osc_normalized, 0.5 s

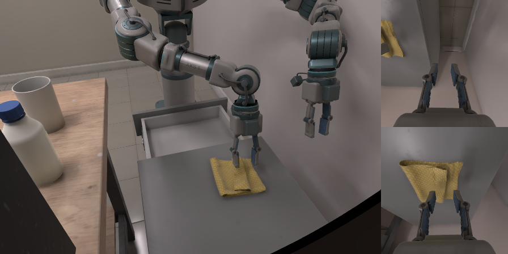R 661 26 655, 30 -5 -95, 13 99 -1, 40. L 677 221 721, 31 -2 -95, 5 100 -1, 30. Camera 1078 -239 1139, -76 21 -61, 29 96 -3

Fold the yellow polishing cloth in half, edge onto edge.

[-0.047, -0.068, 0.056, 0.002, 0.018, 0.002, 0.16, 0.000, 0.000, 0.000, 0.000, 0.000, 0.000, 0.37]
